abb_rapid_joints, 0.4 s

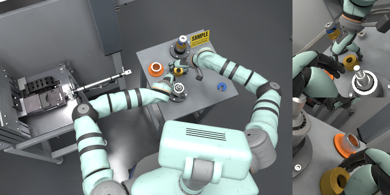R joints 45 56 -45 92 91 -56 -6, 540 -220 14, 0 0 -100, 60 80 0, 53, tips 13 6 105, 18 73 106, 3 71 105. L joints 85 22 -81 99 59 -71 110, 449 -147 97, -12 -29 -95, -93 37 1, 55, tips 13 -3 105, 18 -70 106, 3 -71 105. Torso joints 199. Base. Camera 107 121 1155, 30 -12 -95, -34 -94 1
T_ROB_R: MoveAbsJ [45.0,56.2,-44.5,91.5,91.5,-56.2,-6.5], vmax, fine, tool0;
T_ROB_R: g_MoveTo 53.0;
T_ROB_R: Set_thumb [12.7,6.3,104.6];
T_ROB_R: Set_index [17.8,72.9,105.6];
T_ROB_R: Set_middle [3.4,70.9,105.2];
T_ROB_L: MoveAbsJ [84.5,21.6,-80.6,98.8,58.7,-70.6,110.4], vmax, fine, tool0;
T_ROB_L: g_MoveTo 54.6;
T_ROB_L: Set_thumb [12.6,-3.3,104.7];
T_ROB_L: Set_index [17.8,-70.1,105.6];
T_ROB_L: Set_middle [3.1,-71.0,105.5];
Set_torso [198.6];
Set_base [0.0,0.0,0.0];

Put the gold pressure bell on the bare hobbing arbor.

T_ROB_R: MoveAbsJ [45.0,56.3,-44.5,91.6,91.5,-56.2,-6.5], vmax, fine, tool0;
T_ROB_R: g_MoveTo 46.6;
T_ROB_R: Set_thumb [12.6,6.0,104.6];
T_ROB_R: Set_index [17.7,66.4,105.6];
T_ROB_R: Set_middle [3.4,65.7,104.8];
T_ROB_L: MoveAbsJ [84.2,38.2,-77.8,111.9,63.5,-70.3,107.1], vmax, fine, tool0;
T_ROB_L: g_MoveTo 70.5;
T_ROB_L: Set_thumb [12.6,2.3,104.7];
T_ROB_L: Set_index [17.8,-79.4,105.5];
T_ROB_L: Set_middle [3.1,-80.0,105.4];
Set_base [-0.1,0.0,0.0];
